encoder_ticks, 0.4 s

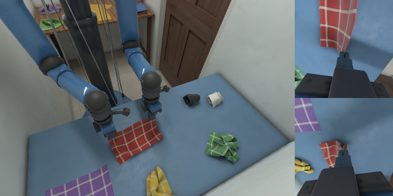R joints -30 15 87 -3 -96 111, 496 11 832, 12 2 -99, -98 -15 -12, 2. L joints -1 1 105 -1 -100 -80, 465 213 832, 12 2 -99, -98 -15 -12, 2. Torso joints 699. Base. Camera 786 62 1444, -57 22 -79, 33 94 2
1709,2219,3040,2019,960,3307,2,2038,2060,3244,2036,916,1133,2,699,0,0,2048

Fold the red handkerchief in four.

1713,2228,3122,1989,932,3310,0,2030,2088,3307,2025,892,1120,0,699,0,0,2048
